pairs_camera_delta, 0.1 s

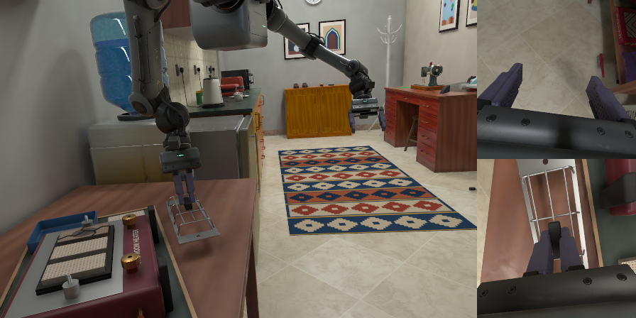R -129 100 838, 19 98 -10, -95 15 -29, 16. L 477 -115 1235, -5 84 -54, -98 6 18, 94. Base. Camera 378, -8 -96 -25

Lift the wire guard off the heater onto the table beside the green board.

R: position x=+2 y=+23 z=+6 rotation rx=+0.0 ry=+0.0 rz=+0.1 grip=-16 | L: position x=+0 y=+0 z=+0 | base forward=+0 left=+0 turn_left=+0.0
